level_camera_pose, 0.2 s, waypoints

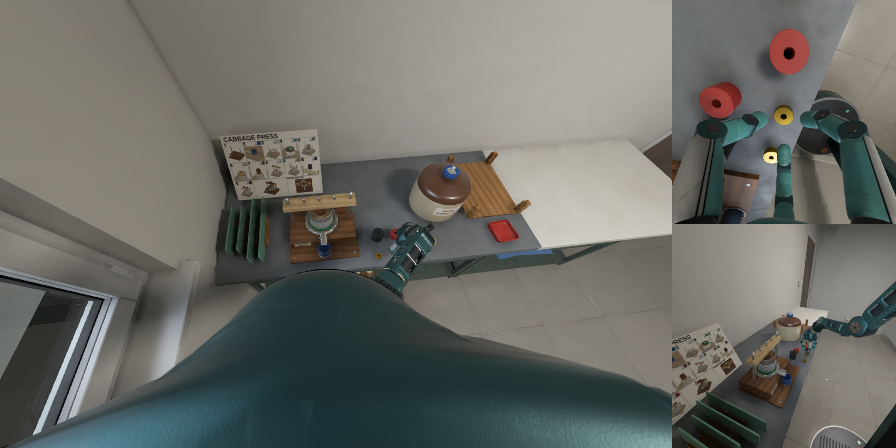R 270 854 370, 0 100 -1, -13 -1 -99, 45, tips 0 -31 153, 27 15 153, -27 15 153. Base. Camera 913, 0 87 50, 100 0 0
R567714342500600499487499401045t500500500i500500500m500500500 B500500500

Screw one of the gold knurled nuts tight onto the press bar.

R568721343500600499487499401045
